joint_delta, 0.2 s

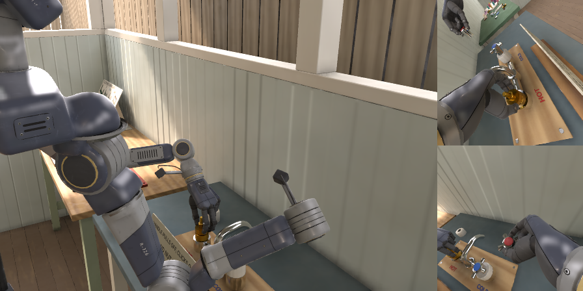R joints 53 30 -9 88 60 -97 -2, 481 -347 220, 8 71 -70, 99 -11 0, 12, tips 14 28 124, 15 64 125, 6 45 62, -10 43 55, -22 42 51. L joints 10 43 -53 69 64 -77 -59, 470 -49 93, 1 0 -100, 11 99 0, 33, tips 15 -23 124, 24 -71 125, 5 -70 125, -10 -42 56, -22 -41 51. Torso joints 710. Base. Camera -197 -841 740, 64 69 -35, 73 -68 0

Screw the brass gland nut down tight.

R500500500501500499500488t506538483i508462479m500500500r500500500l500500500 L427585505348608400251485t502472491i498513497m500513495r500500500l500500500 B500500500
